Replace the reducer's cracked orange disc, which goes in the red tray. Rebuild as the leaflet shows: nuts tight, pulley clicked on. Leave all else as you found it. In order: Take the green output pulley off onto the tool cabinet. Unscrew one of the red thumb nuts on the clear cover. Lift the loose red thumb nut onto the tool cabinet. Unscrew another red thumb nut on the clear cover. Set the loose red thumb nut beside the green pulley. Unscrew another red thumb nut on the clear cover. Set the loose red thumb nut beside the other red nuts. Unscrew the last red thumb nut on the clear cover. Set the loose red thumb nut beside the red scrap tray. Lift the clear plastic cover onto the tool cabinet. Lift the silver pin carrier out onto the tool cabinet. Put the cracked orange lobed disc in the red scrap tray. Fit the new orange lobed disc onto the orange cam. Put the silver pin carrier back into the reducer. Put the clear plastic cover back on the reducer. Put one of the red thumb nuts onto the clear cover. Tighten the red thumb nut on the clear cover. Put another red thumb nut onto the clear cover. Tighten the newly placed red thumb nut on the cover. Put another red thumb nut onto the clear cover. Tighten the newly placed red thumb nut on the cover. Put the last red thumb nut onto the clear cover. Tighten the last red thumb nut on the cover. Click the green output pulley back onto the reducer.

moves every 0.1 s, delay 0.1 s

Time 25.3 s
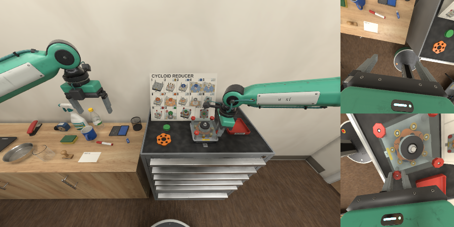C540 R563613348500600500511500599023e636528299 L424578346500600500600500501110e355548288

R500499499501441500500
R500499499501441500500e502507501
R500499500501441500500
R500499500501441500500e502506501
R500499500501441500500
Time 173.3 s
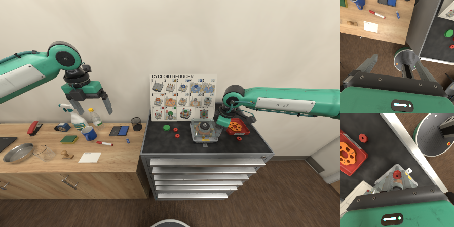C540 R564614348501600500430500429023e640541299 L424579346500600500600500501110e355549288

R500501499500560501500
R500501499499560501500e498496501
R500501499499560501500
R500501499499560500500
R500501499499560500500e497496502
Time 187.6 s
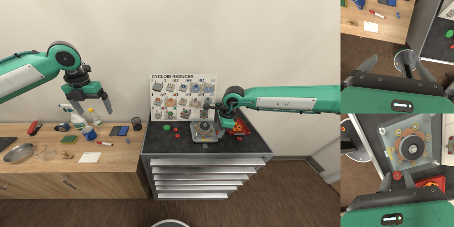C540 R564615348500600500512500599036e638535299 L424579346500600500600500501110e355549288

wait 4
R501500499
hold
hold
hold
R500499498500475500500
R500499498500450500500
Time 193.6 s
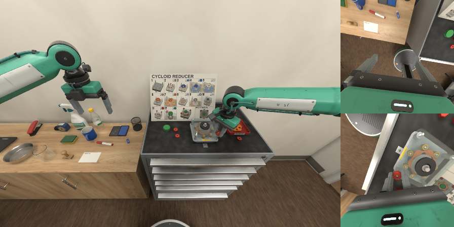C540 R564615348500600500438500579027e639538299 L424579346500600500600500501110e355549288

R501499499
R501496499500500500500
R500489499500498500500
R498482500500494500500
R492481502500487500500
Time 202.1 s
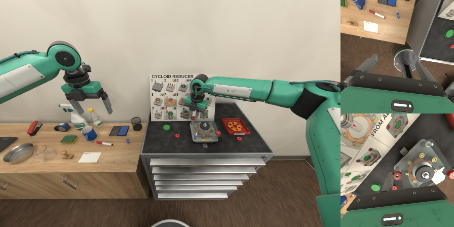C540 R536613376500600500566500425023e612547324 L424579346500600500600500501110e355549288

R499501499500560500500
R499501500499559501500e497496501
R499501500499559501500
R499501500500560500500
R499501500500560500500
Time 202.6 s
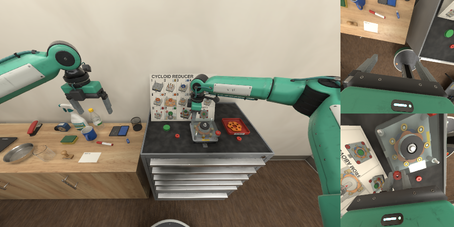C540 R536614376500600500462500408023e611544324 L424578346500600500600500501110e355549288

R499501501499560500500e496495501
R499501501499560500500
R499501501500560500500
R500501501500560500500e497493500
R500501501500560500500
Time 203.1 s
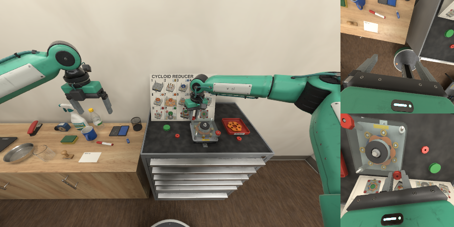C540 R536613376501600500400500495023e610540324 L424578346500600500600500501110e355549288

R500501501500560500500
R500501501500560500500e494492501
R500501501500560500500
R500501501500560500500
R501501501499558500500
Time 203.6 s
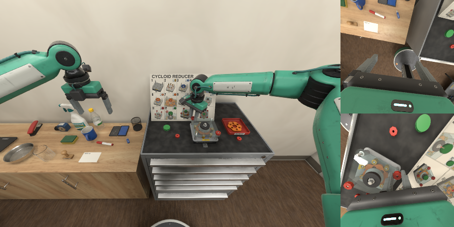C540 R536613376500600500452500588023e608536323 L424578346500600500600500501110e355549288

R501501500499546500500
R501501500500532500500
R501501500500518500500
R501501500500508500513
hold
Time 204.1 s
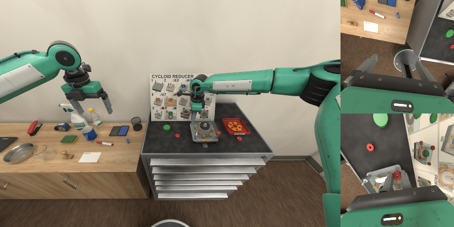C540 R536614376501600500514500599024e608534323 L424578346500600500600500501110e355549288

hold
hold
R501498498500496501500e498499501
R501498498500475501500
R500499499501453500500
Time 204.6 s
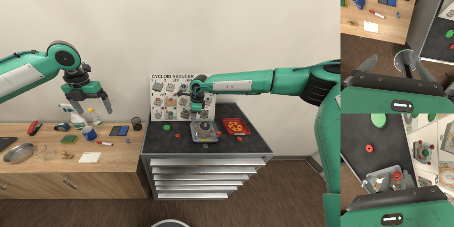C540 R536614376500600500507500600036e608534323 L424579345500600500600500501110e355549288

R501500499501443500500
R501500499501441500500
R501499499501441500500e500508502
R501499499500441500500
R500499499501441500500
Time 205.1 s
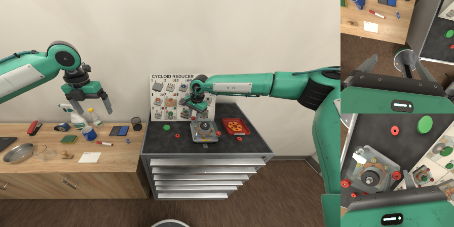C540 R536614376500600500416500554036e609539323 L424578345500600500600500501110e355549288

R500499499501441500500
R501499499501441500500e500508502
R501500499501441500500
R501500498501441500500
R501499498500441500500e500506501
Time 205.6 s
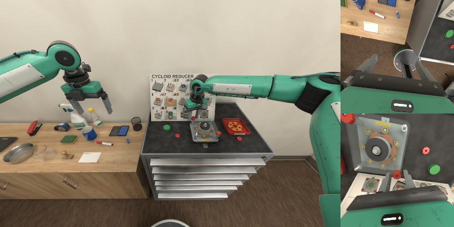C540 R536614376501600500415501447036e611543324 L424579345500600500600500501110e355549288

R501499499500440500500
R501499500501441501500
R501499499501441501500e499506502
R501499499501441500500
R500499498501441500500
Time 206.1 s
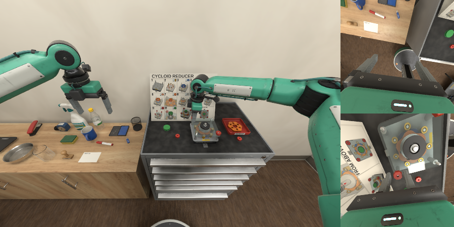C540 R536614376500600500511500401036e612546323 L424578345500600500600500501110e355549288

R500500498500441500500
R501499499500441500500e499504501
R501499500501441500500
R501499499501441500500
R501500498501440500500
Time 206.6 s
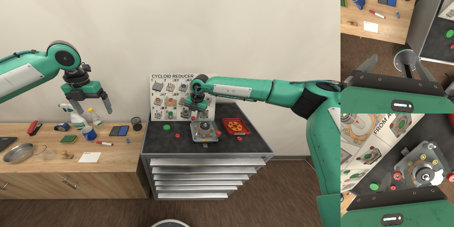C540 R536614376500600500594500467036e612549324 L424578345500600500600500501110e355549288

R501500499501441500500e498505502
R500499499501444500500
R500499499500460500500
R501499499500478500476
R501499499500491500500
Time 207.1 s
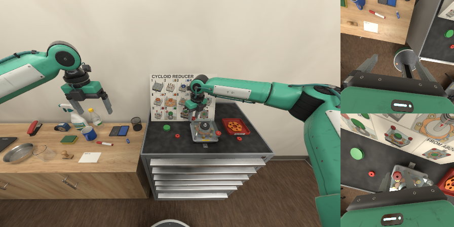C540 R536614376500600500583500556036e612551324 L424579345500600500600500501110e355549288

hold
hold
hold
hold
R501499499500525500500e497495501
R501499499500550500500
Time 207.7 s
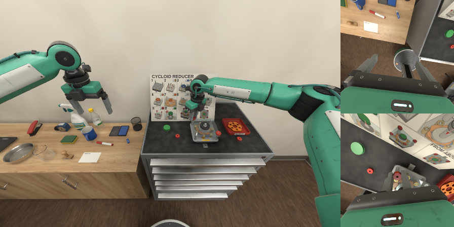C540 R536614376500600500583500555023e612550324 L424579345500600500600500501110e355549288

R501499499500558500500
R501499498499559500500
R500499498499559500500
R500499498499559500500e497495501
R499500498499559500500
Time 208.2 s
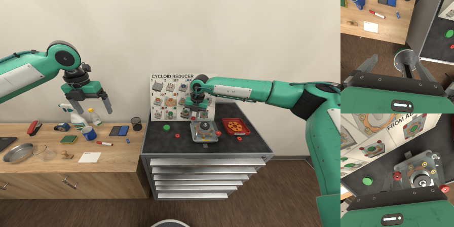C540 R536614376500600501587500451023e612548324 L424578345500600500600500501110e355549288

R499500499499559500500
R499500499499559501500e497497501
R499500499499559501500
R499500500499559500500
R499499500499560500500e496494501
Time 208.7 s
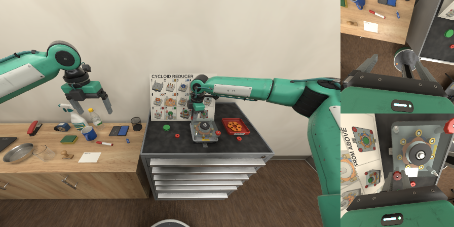C540 R537614376501600500493500400023e611545324 L424578346500600500600500501110e355549288

R498499500500560501500
R499499501500559501500
R499500501500559501500
R499500501500560501500e496494501
R499500501500560501500
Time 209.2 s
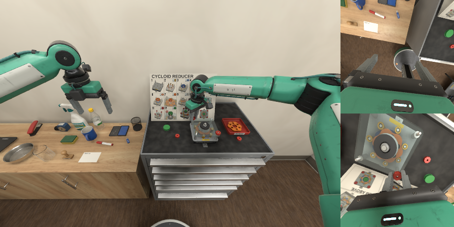C540 R536614376501600500407501463023e610542324 L424578346500600500600500501110e355549288

R499500502499559500500
R500500502499559500500
R500500502500559500500e496492500
R500500502500559500500
R501500501500560500500
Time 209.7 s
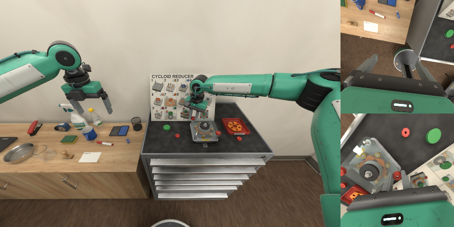C540 R536614376500600499426501568023e609538324 L424578346500600500600500501110e355549288

R501500501500560500500
R501500501500556500500e495491500
R501500500500540500500
R501500500500522500513
R501500500500509500500
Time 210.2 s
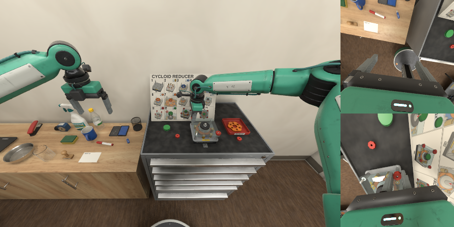C540 R536614376500600500510500599023e608534323 L424579346500600500600500501110e355549288

hold
hold
R501498498500496500500
R501498499500475500500
R501499499500453500500
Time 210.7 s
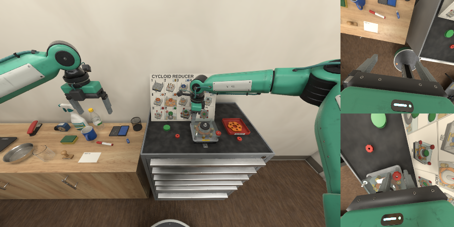C540 R536614376500600500508500600036e608535323 L424579345500600500600500501110e355549288

R501500499501443500500
R501500499501441500500e501509502
R501499499501441500500
R501499498501441500500
R501500498501441500500
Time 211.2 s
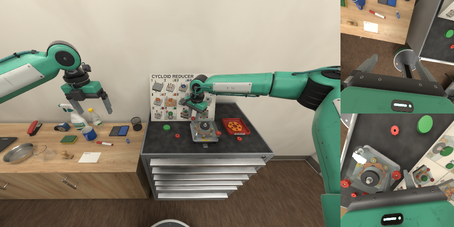C540 R536614376500600500416500554036e610540323 L424579345500600500600500501110e355549288

R501499499500441500500e499507502
R501499499500441500500
R500499499501440500500
R500500499501440500500
R501499499501441501500e499506502
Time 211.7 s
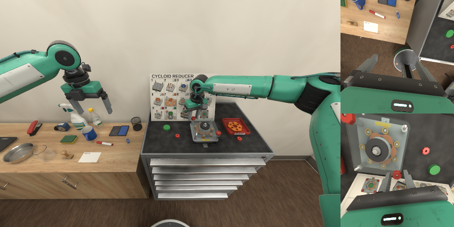C540 R536614376501600500415501447036e611544324 L424578345500600500600500501110e355549288

R501499499501441501500
R501499499501441500500
R501499499501441500500
R501499499500441500500e498505502
R501499499500441500500
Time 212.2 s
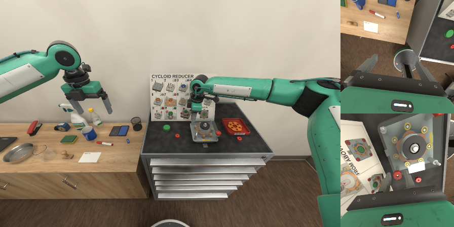C540 R536614376500600500511500401036e612546324 L424578345500600500600500501110e355549288

R500499499501441500500
R500500498501441500500
R501500498501441500500e499503501
R501499499500441500500
R501498499500441500500
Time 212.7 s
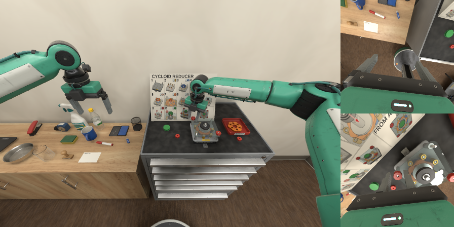C540 R536614376500600500590500457036e612548324 L424578345500600500600500501110e355549288

R500500499501441500500
R500500499501444500500
R501499499501460500500e497501502
R501499499500478500476
R501499499500491500500
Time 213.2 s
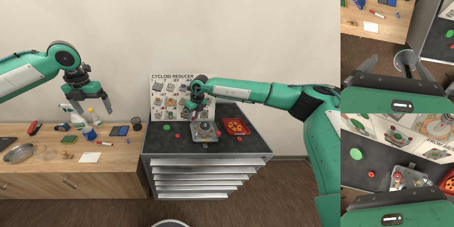C540 R536614376500600500583500555036e612550324 L424579345500600500600500501110e355549288

hold
hold
hold
hold
R501499499500525500500
R501499499500550500500
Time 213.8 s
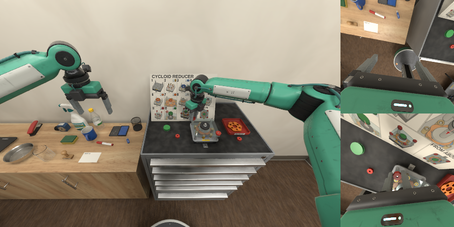C540 R536614376500600500583500555023e612551324 L424579345500600500600500501110e355549288

R501499499500558500500e497495501
R501499498499559500500
R500499498499559500500
R500499498499559500500
R499500498499559500500e497496501
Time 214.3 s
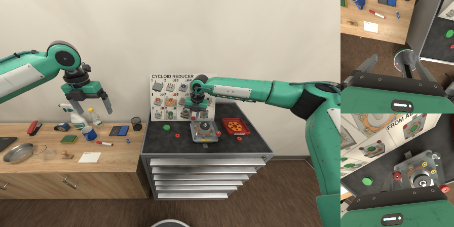C540 R536614376501600500587500450023e612548324 L424579345500600500600500501110e355549288

R499500499499559501500
R499500499499559501500
R499500499499559500500e497497501
R499500500499559500500
R498500500499559501500e496494501
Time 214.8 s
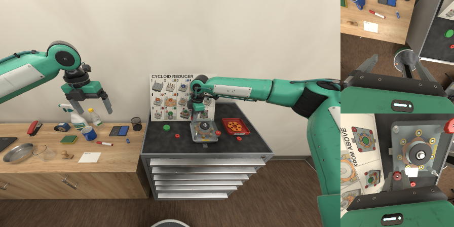C540 R536614376501600500493500400023e611546324 L424578346500600500600500501110e355549288

R498500500500559501500
R499500501500559500500
R499500501499560500500
R499500501500560501500
R499500501500559501500e496494501
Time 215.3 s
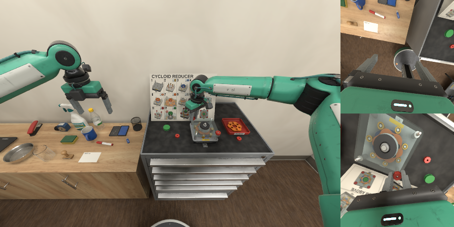C540 R536614376501600500407501463023e611543324 L424578346500600500600500501110e355549288

R499500502500559500500
R500500502500559500500
R500500502500560500500e496492500
R500500502500560500500
R501500501500559500500
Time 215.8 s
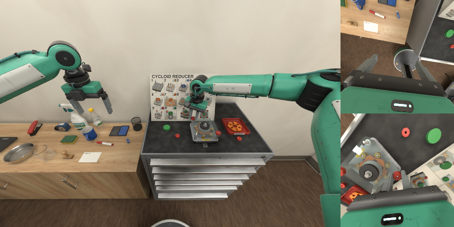C540 R536614376500600500419500559023e609539324 L424578346500600500600500501110e355549288

R501500501500559500500
R501500501499556500500
R501500500499540500500e494493501
R501500500500522500513
R501500500500510500500
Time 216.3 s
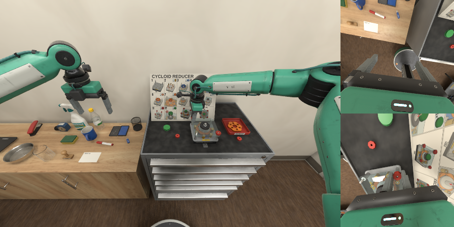C540 R536614376500600500506500600023e608535323 L424578346500600500600500501110e355549288

hold
hold
R501498498500495500500
R501498498500475500500
R501499499501453500500
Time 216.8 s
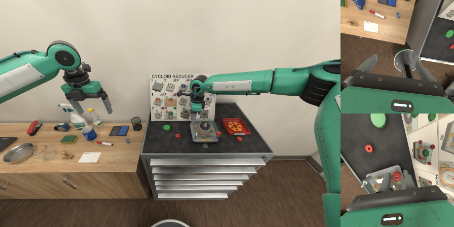C540 R536614376500600500507500600036e608535323 L424578345500600500600500501110e355549288

R501500499501443500500
R501500499500441500500
R501499499500441500500e502508501
R501499499501441500500
R500499499501440500500
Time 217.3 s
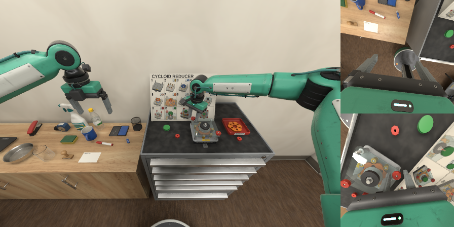C540 R536614376500600500416501554036e610540323 L424578345500600500600500501110e355549288

R500499499501440500500
R501499499501441501500e501507501
R501499499500441501500
R501499499501441500500
R501500499501441500500
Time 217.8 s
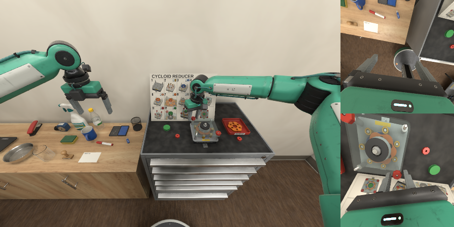C540 R536614376500600500415500447036e611544324 L424578345500600500600500501110e355549288

R501500498501441500500e500505501
R501499499501441500500
R501499499501441500500
R501499499500442500500
R501499499500449500500
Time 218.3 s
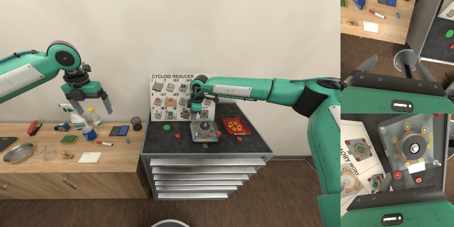C540 R536614376500600500511500401036e612547324 L424579345500600500600500501110e355549288

R500499499500458500500e497502502
R500500498500475500500
R500499499501490500476
R501499499
hold
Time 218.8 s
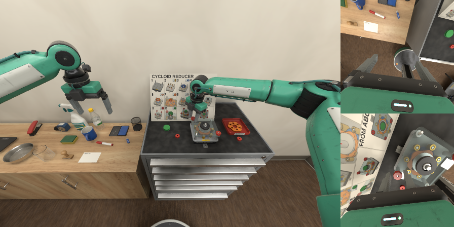C540 R536614376501600500560500420024e612548324 L424579345500600500600500501110e355549288

hold
R500499500500504500500
R500499500500522500500
R500499500500543500500
R500499500499552500500
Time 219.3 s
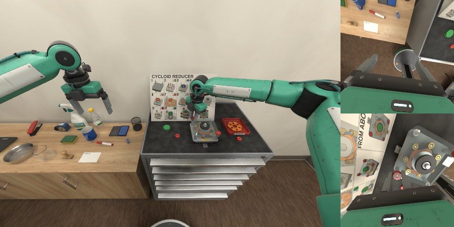C540 R536614376501600500540500408023e612547324 L424579346500600500600500501110e355549288

R500499500499554501500e497496501
R500499500500554501500
R500499500500554500500
R500499500499554500500e496494501
R500499500499554500500
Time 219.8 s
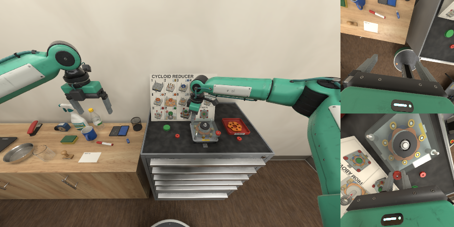C540 R536614376500600500444500417023e611544324 L424579346500600500600500501110e355549288

R500499500500555500500
R500499500500555500500
R500499500500554500500e496494501
R500499500500554500500
R500499500499554500500
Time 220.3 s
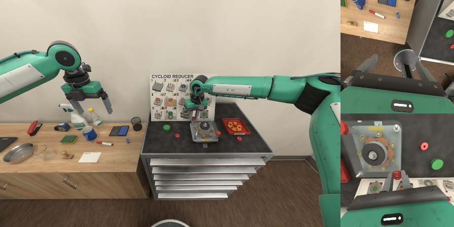C540 R536615376501600500400501503023e610541324 L424579346500600500600500501110e355549288

R500499500499554500500
R500499500500555500500e494492501
R500499500500551500500
R500499500500533500500
hold
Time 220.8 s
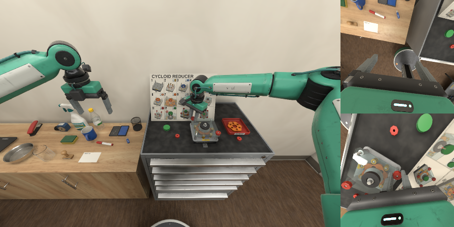C540 R536614376501600500443500582023e609538323 L424578346500600500600500501110e355549288

hold
hold
R500499499500500500500
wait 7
R500499499500501500510
R500499500500502501508
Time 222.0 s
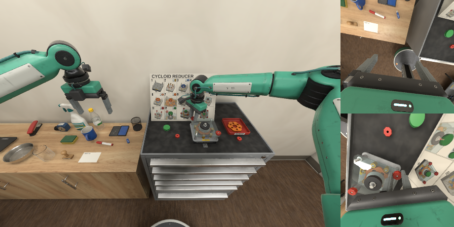C540 R536614376501600500446501584024e609538323 L424578345500600500600500501110e355549288

R500498500
R501497499
R501489498501495500500
R500480497501488500500
R494480494500476500500
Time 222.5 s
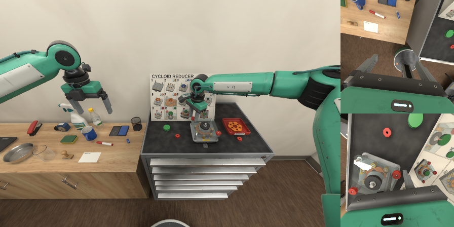C540 R536611376500600500443500582031e610536322 L424578345500600500600500501110e355549288

R487486489500464500503
R481498484501455500500
R477507481501449500500
R476512480500447500500e487510509
R476514480500447500500e487511509
